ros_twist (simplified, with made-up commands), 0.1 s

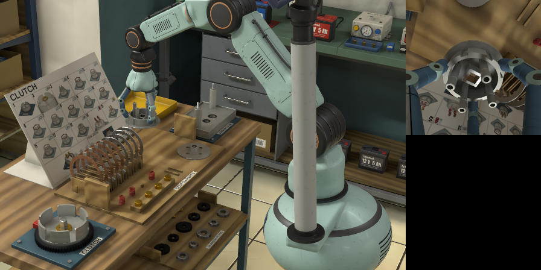R 565 -88 145, 0 0 -100, 0 100 0, 81, tips 0 -48 146, 43 24 146, -42 24 146. Base. Camera -481 1501 1049, 41 -79 -46, -88 -48 3

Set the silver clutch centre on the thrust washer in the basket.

twist: {linear: {x: -0.031, y: 0.215, z: 0.108}, angular: {x: 0.00, y: 0.00, z: 0.00}}
gripper: {position: 0.065}
thumb: {thumb_x: 0.000, thumb_y: 0.000, thumb_z: 0.000}
index: {index_x: 0.000, index_y: 0.000, index_z: 0.000}
middle: {middle_x: 0.000, middle_y: 0.000, middle_z: 0.000}
cmd_vel: {linear: {x: 0.000, y: 0.000}, angular: {z: 0.00}}
